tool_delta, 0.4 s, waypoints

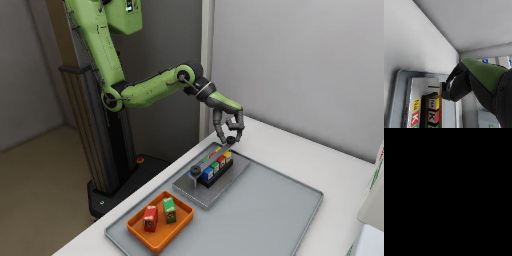R 113 445 606, 10 80 -59, 99 0 16, 13, tips 15 27 125, 16 67 125, 6 43 74, -10 40 66. Camera 537, 0 56 83, 100 0 0

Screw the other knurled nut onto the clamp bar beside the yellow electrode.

R496500501524550557487t501510497i501489498m500500500r500500499
